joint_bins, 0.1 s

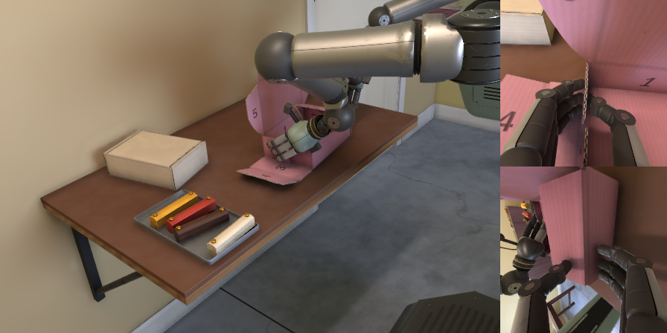R joints 84 55 -104 97 -38 28 -135, 540 -136 80, 1 74 -68, 7 -68 -73, 38, tips 0 -27 145, 23 30 147, 0 29 147, -23 30 147. L joints 88 21 -122 109 -55 -67 -95, 601 100 39, 82 5 -58, 6 -100 0, 0, tips 0 9 144, 23 -6 146, 0 -6 146, -23 -6 146. Torso joints 657. Base. Camera -146 1100 695, 57 -66 -49, -79 -61 -8

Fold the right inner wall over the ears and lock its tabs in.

132 123 127 130 120 119 132 88 128 128 128 128 128 128 128 128 128 128 127 128 128 128 128 128 128 128 128 0 128 128 128 128 128 128 128 128 128 128 128 128 128 128 128 128
